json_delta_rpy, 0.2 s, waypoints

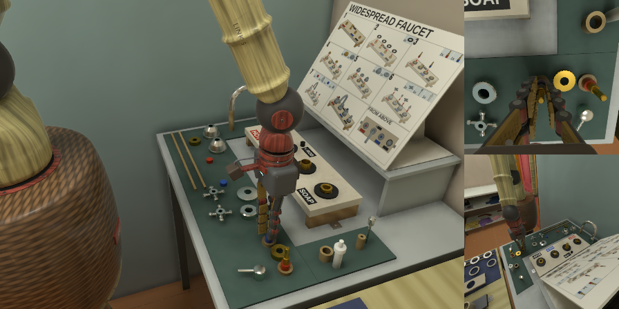R 528 -48 44, -1 0 -100, 23 -97 0, 12. Camera 398 -597 599, 8 83 -55, 100 -10 -1

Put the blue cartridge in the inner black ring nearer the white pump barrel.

{"arm": {"position": {"x": 0.6, "y": 0.2, "z": 4.2}, "rotation": {"roll": 0.0, "pitch": -0.2, "yaw": 0.0}, "grip": 0.06}}
